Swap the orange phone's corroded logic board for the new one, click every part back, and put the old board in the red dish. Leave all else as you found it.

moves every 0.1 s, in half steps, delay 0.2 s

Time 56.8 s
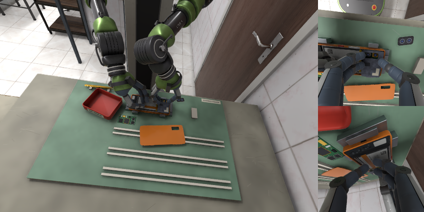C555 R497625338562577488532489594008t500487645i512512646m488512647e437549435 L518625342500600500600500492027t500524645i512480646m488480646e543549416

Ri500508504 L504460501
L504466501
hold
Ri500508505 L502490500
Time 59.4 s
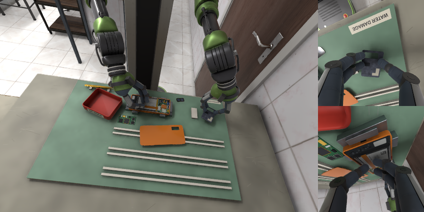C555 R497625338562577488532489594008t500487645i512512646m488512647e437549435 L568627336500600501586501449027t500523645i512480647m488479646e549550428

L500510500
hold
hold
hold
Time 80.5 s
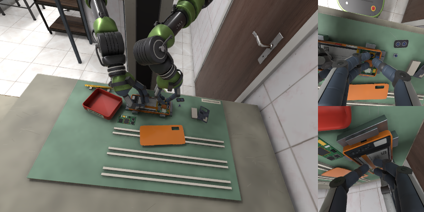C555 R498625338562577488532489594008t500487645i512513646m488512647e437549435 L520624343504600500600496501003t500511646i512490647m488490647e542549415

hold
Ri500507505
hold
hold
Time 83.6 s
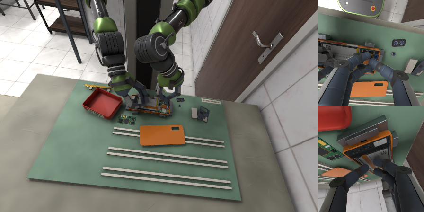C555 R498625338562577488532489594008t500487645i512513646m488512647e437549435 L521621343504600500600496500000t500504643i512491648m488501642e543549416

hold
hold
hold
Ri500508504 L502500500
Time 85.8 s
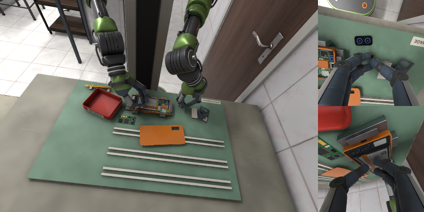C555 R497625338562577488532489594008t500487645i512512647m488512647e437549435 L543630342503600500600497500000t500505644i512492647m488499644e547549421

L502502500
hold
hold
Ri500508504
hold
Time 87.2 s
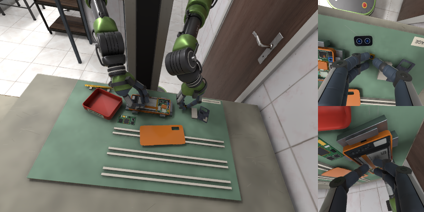C555 R498625338562577488532489594008t500487645i512512646m488512647e437549435 L543630342503600500600497501006t500512645i512489646m488490647e547549421

L500498500
L500494500
L500484500
L500474500
L487462498500502502500
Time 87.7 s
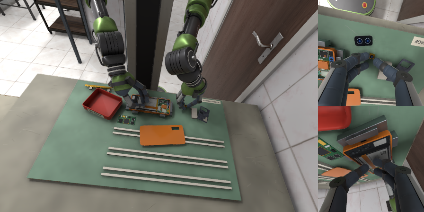C555 R497625338562577488532489594008t500487645i512512647m488512647e437549435 L543630342503600500600497501007t500513645i512488646m488489647e547549421

L471452495500504502500
L439454491501508504500
L412466486501510506500
L399476485501510506500
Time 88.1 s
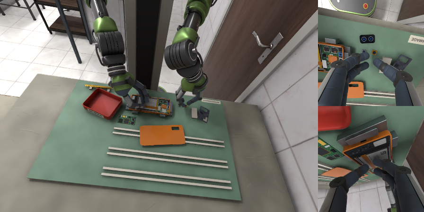C555 R497625338562577488532489594008t500487645i512512647m488512647e437549435 L541623342503600500600497499007t500513645i512488646m488489647e547549422

Ri500509504 L402484486501510506500
L423488490501508506500
L446492492
L471496495
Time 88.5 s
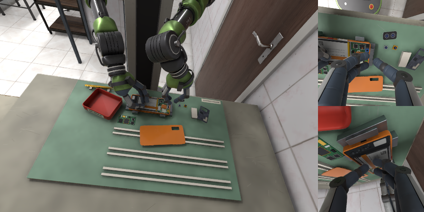C555 R497625338562577488532489594008t500487645i512512647m488512647e437549435 L525619339500600500600500493007t500513645i512488646m488489647e545549418

L487498498500502502500
hold
hold
hold
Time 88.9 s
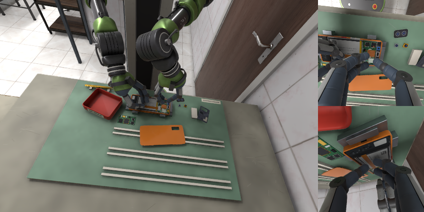C555 R497625338562577488532489594008t500487645i512512647m488512647e437549435 L519618339498600500600502492007t500513645i512488646m488489647e543549415

hold
L502508500
Ri500508503 L502518500
L502530500
L502538500
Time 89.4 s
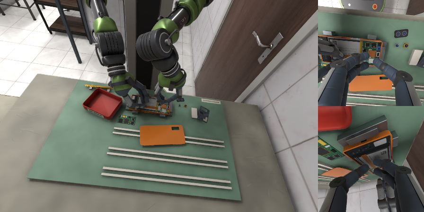C555 R497625338562577488532489594008t500487645i512512647m488512647e437549435 L519619339498600500600502491007t500513645i512488646m488489647e543549415

L500534500
L500526500
L500518500
Ri500507504 L500514500
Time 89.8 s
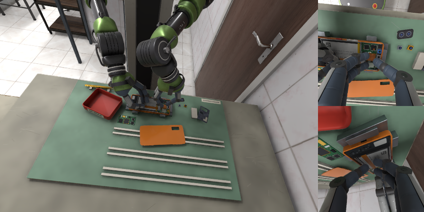C555 R498625338562577488532489594008t500487645i512513646m488512647e437549435 L519624339498600500600502491007t500513645i512488646m488489647e542549414

hold
hold
Lm500499500
Ri500507505 L502502500
hold
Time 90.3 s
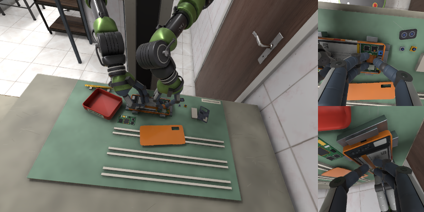C555 R498625338562577488532489594008t500487645i512512646m488512647e437549435 L519626339498600500600502491007t500513645i512488646m488489647e542548413

hold
Ri500508504 Lt500496500i500505500
hold
Lt500496500i500505500
Li500500499
Lt500494497i500506497m500504498
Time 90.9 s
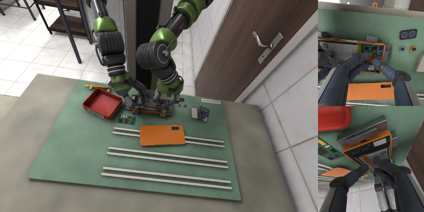C555 R497625338562577488532489594008t500487645i512512647m488512647e437549435 L519626339498600500600502491004t500510646i512490648m488489646e542548413

Lt500488494i500512495m500509497
Lt500483490i500516493m500514494
Lt500483491
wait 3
L502500500
hold
L502498500
Ri500508503
hold
L502496500
hold
L502494500
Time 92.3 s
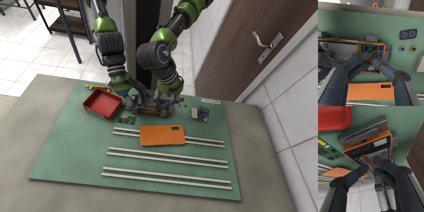C555 R497625338562577488532489594008t500487645i512513646m488512647e437550435 L519626339498600500600502491004t500510645i512490647m488489646e542549414

hold
L500494500
L500488500
Ri500507504 L500478500
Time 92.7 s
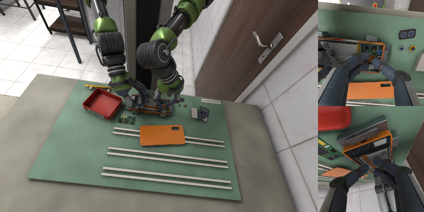C555 R498625338562577488532489594008t500487645i512512646m488512647e437549435 L519626339498600500600502491004t500510645i512490647m488489646e542549414

L502466502
L502460502
L502460502
L500470500
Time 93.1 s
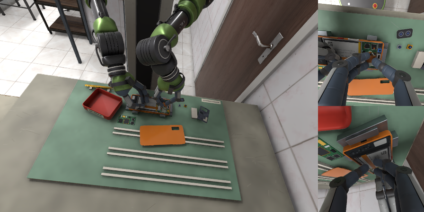C555 R498625338562577488532489594008t500487645i512512646m488512647e437549435 L519622338498600500600502491004t500510645i512490647m488489646e543549414

Ri500507505
L500494500
hold
hold
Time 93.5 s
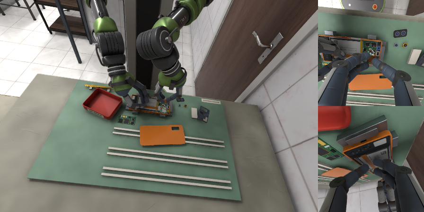C555 R498625338562577488532489594008t500487645i512512646m488512647e437549435 L519617339498600500600502491004t500510645i512490647m488489646e543549415

L512502498t500484492i500515494m500512495
R501520506 L526506495t500486493i500513494m500511495
L551512488t500487494i500512495m500510496
L570518485t500488494i500511495m500509496
Ri500508503 L586524482t500489495m500508497
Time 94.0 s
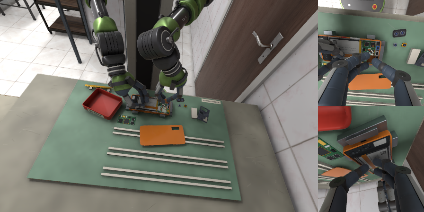C555 R497625338562577488532489594008t500487645i512512647m488512647e437549435 L520617338498600500600502491004t500510645i512489647m488489646e543549415

L586530482
L566542485t500490496i500510496
L541550492
L518546497
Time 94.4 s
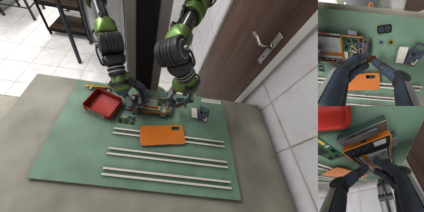C555 R498625338562577488532489594008t500487645i512512646m488512647e437549435 L533621336498600500600502491004t500510645i512489647m488489646e545549416

L506536499
L502524500m500507497
L500516500i500509496
L500510500
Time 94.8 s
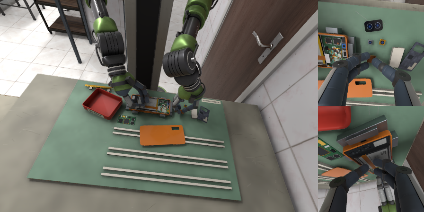C555 R498625338562577488532489594008t500487645i512512646m488512647e437549435 L538628335498600500600502491004t500510645i512490647m488489646e545549415

Lt500491496
Ri500508504
hold
hold
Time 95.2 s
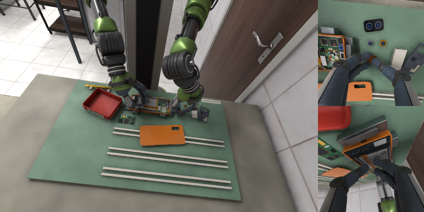C555 R498625338562577488532489594008t500487645i512512646m488512647e437549435 L538630335498600500600502491004t500510645i512490647m488489646e545549415

Ri500507505
Lm500506498
Lt500495498i500504498m500503499
Lt500501499i500499499m500499500
Ri500508504 Lt500504500i500497499m500497500
Li500496500
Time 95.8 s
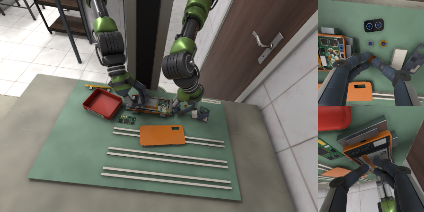C555 R497625338562577488532489594008t500487645i512512647m488512647e437549435 L538630335498600500600502491004t500510645i512490647m488490646e545549415

Lt500504501
Li500499500
Lt500501500
L502498500
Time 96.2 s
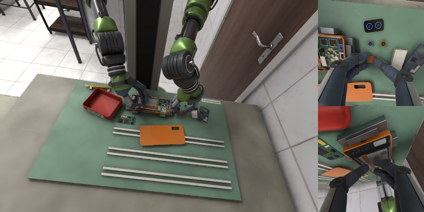C555 R497625338562577488532489594008t500487645i512512647m488512647e437549435 L538630335498600500600502491011t500514645i512486647m488487646e545549415

L502496500
L502488500
L502476500
Ri500509503 L498464498500502500500
L490458500500510500500
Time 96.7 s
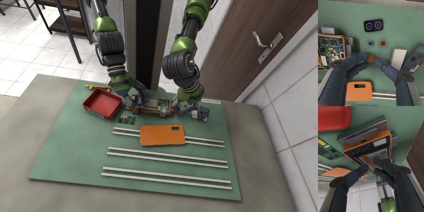C555 R497625338562577488532489594008t500487645i512512647m488512647e437549435 L538630335498600500600502491011t500515645i512487646m488487646e545549415

L484460501500520502500
L482472501500532502500
Ri500508504 L482484501498540502500
L478492502498546502500
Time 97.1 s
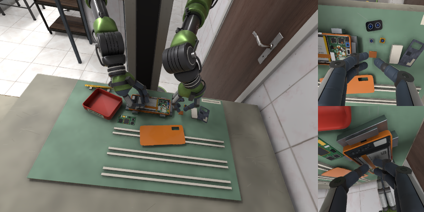C555 R498625338562577488532489594008t500487645i512512646m488512647e437549435 L537623334498600500599502487011t500515645i512487646m488487646e546549417

L476494501499548504500
L474496501499548504500
L474496501499548504500
Ri500508505 L474496501499548504500
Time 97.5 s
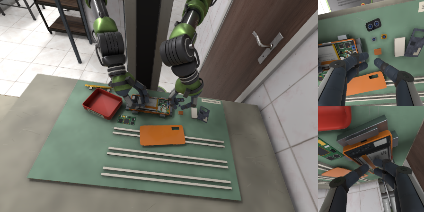C555 R498625338562577488532489594008t500487645i512513646m488512647e437549435 L533621335497600500593503464011t500515645i512487646m488487646e547549421

L472496501499548504500
L472496501496548503500
L472496501496548503500
L474496501499548504500
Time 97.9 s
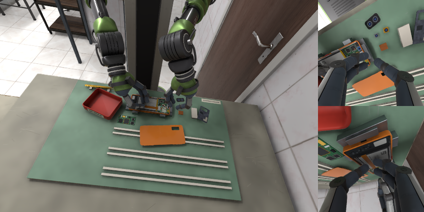C555 R498625338562577488532489594008t500487645i512512646m488512647e437549435 L528620335495600501580505440011t500515645i512487646m488487646e548550424

L474496501499548504500
L474496501499548504500
L474496501499548504500
L474496501499548504500
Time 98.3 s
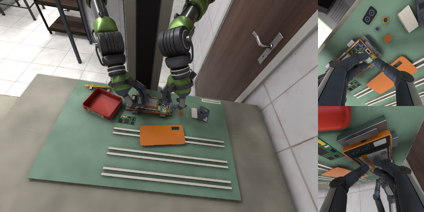C555 R498625338562577488532489594008t500487645i512512647m488512647e437549435 L524620335493600502560506420011t500515645i512487646m488487646e549550427

L474496501499548504500
L474496501499548504500
L473496499497546505500
L475496499498542502500
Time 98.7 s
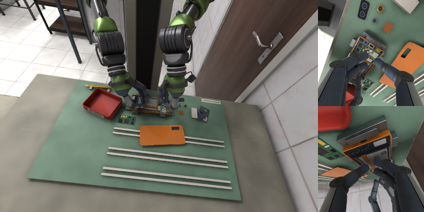C555 R498625338562577488532489594008t500487645i512512647m488512647e437549435 L519619336492600503536506407011t500515645i512487646m488487646e550549429

L480498500498536502500
L484498499498528502500
L490498500498518502500
hold
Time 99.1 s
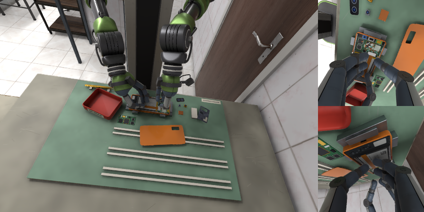C555 R498625338562577488532489594008t500487645i512512647m488512647e437549435 L515618336492600505512505401011t500515645i512487646m488487646e550549429

hold
hold
hold
hold
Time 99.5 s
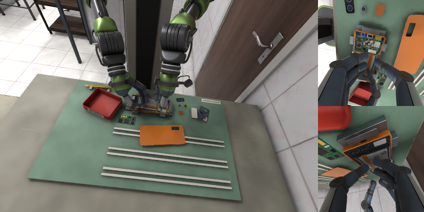C555 R498625338562577488532489594008t500487645i512512647m488512647e437549435 L513618336491600504504505400011t500515645i512487646m488487646e550549429

L500510500
Ri500509504 L500520500
L500532500
L500538500
L500534500
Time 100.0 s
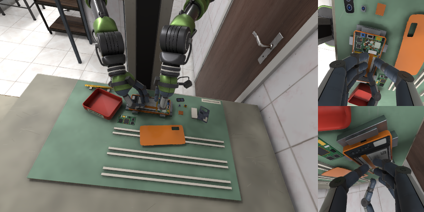C555 R498625338562577488532489594008t500487645i512512647m488512647e437549435 L513620336491600505504505400011t500515645i512487646m488487646e550549429

L500526500
L502518500
L502514500
L502508500
